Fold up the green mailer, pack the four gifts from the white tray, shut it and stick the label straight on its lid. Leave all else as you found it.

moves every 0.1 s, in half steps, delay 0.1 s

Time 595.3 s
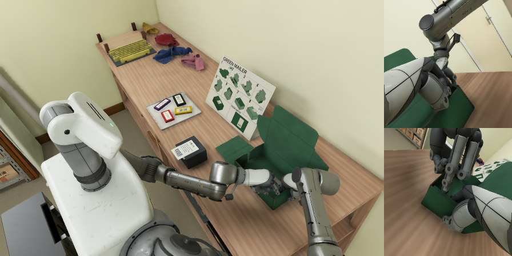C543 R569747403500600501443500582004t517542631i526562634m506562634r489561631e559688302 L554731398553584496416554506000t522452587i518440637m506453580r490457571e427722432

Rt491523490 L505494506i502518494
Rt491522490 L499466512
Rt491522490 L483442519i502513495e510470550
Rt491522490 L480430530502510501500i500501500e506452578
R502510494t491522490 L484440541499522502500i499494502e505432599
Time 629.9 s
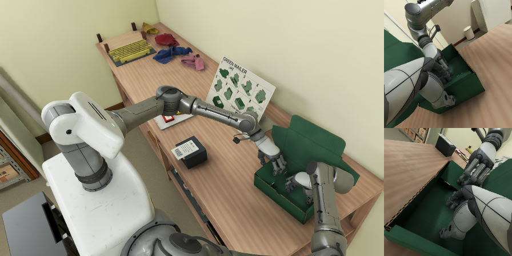C543 R580750405500600501441499581062t512511633i525590635m507589635r489590631e560685310 L557739432509599491435513575039t514477634i525423635m506421635r488424631e459661471

L501516498510500510500t500488498i499506499m500504500r500504500
L500516500508500506500t500487498m500503500
L499518502506500505500t500486497i500504499m500503500r500502500
L500516503506500505500t500486497i500505499m500503499r500502500
L499516502t499486497i500506499m500503499r500502500
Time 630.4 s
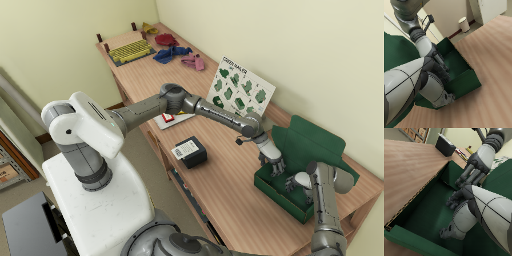C543 R580750405500600501441499581062t512511633i525590635m507589635r489590631e560685310 L556742433502600499435502576027t515471633i524429634m506427634r488428631e462659469

L499516502t499486497i500506499m500503499r500502500
L498518503500500503500t499485497i500506499m500503500r500503499
L496518505t499484496i499507499m500503500
L496518505t498484495i499508498m500504499r500503499
L496518505t498483495i499509498m500505499
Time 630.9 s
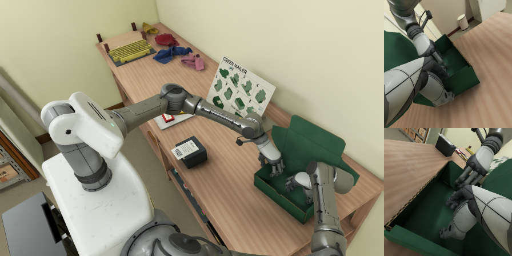C543 R580750405500600501441499581062t512512633i525591635m507589635r489590631e560685310 L556744434501600500435500576019t516466633i524432634m506430634r488430631e462660469

L496520505t498484495i499510498
L495520504t497484495i499510498m500504499r500503500
L495520504t497483495i499510497m500504499
L495522504t497483495i499510497m500505499r500503499
L496522502t496483494i499511496r500504499
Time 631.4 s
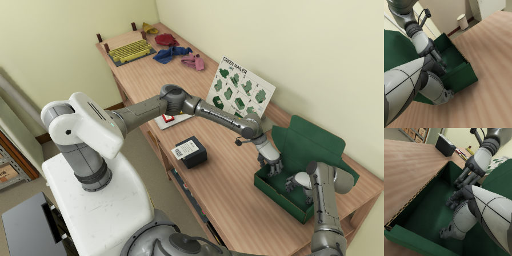C543 R580750405500600501441499580062t512512633i525591635m507589635r489590631e560685310 L555745435501600500435500576010t517461632i524436634m506434633r488433631e461661469

L497522500t496482493i499511496m500505499
Lt496481493i499511497m500505499
L498518499t496481493i499511497r500503499
Lt496480492m500505499
Lt496478491i498512496m499505499r500503499
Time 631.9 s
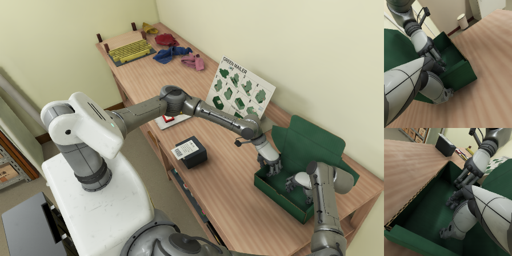C543 R580750405500600501441499581062t512512633i525590635m507589635r489590631e560685310 L555746436501600500435500576005t517459632i525439633m507437633r488436630e461662469

Lt496476490m499505498
Lt495476490i498512495m499506498
R498528493m500501500 Lt495476489i498513495
R496500492t500500501i500501500r500501500 Lt495476489
R494466491497504500500t500499500m500503500r500502500 Lt494476489i498512495
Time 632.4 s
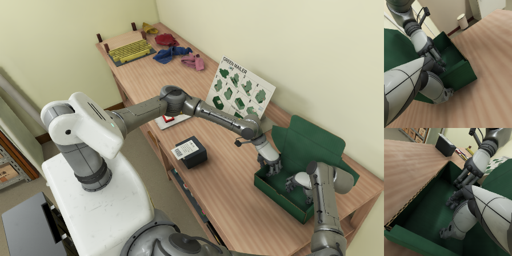C543 R580749405500600500441500580062t512512634i524591635m506590635r489590631e560685309 L555746436501600500435500576003t517459632i524440633m506438633r488437629e461662469

R494426491506514502500t499497500i501501500r500503500 Lt503473488i498513494r500501500
R494404491515526507500m500503500e515478438 Lt503473488
R489408489518532509500i500501500 Lt503473488i498513495
R484418488519532512500 L498516499t503473488
R479436489521534509500 Lt503473488
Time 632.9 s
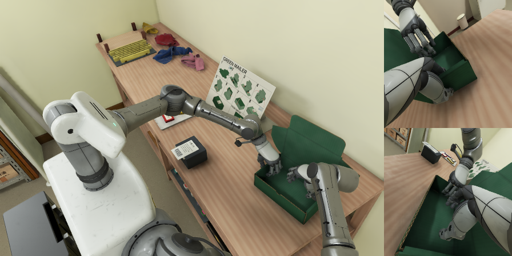C543 R578729403496599512460487591067t512509634i525592635m507593635r489593631e563682293 L555746436500600500435500576003t517459632i525440633m506438633r488437630e461661469

R474452491521534506500 Lt503473488
R470464490519534505500 Lt503473488
R467470490519534505500 Lt503473488
R464474490522534504500 Lt503474488
R463474492520534503500 Lt503473488
